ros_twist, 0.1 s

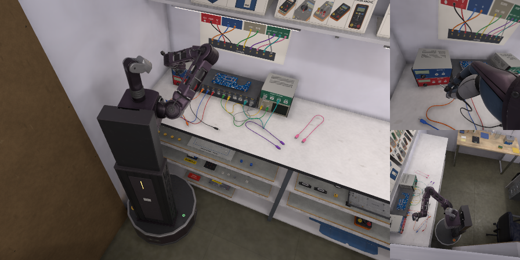R 482 -79 1104, 30 35 -89, 69 -72 -5, 6, tips 12 25 107, 19 43 106, 3 44 107, -11 38 101, -23 40 92. Base. Camera -845 -472 2125, 64 14 -76, 19 -98 -3

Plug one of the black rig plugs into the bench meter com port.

twist: {linear: {x: 0.108, y: -0.168, z: -0.153}, angular: {x: 0.24, y: 0.51, z: -0.66}}
gripper: {position: 0.000}
thumb: {thumb_x: 0.000, thumb_y: 0.000, thumb_z: 0.000}
index: {index_x: 0.000, index_y: 0.000, index_z: 0.000}
middle: {middle_x: 0.000, middle_y: 0.000, middle_z: 0.000}
ring: {ring_x: 0.000, ring_y: 0.000, ring_z: 0.000}
little: {little_x: 0.000, little_y: 0.000, little_z: 0.000}
cmd_vel: {linear: {x: 0.000, y: 0.000}, angular: {z: 0.00}}
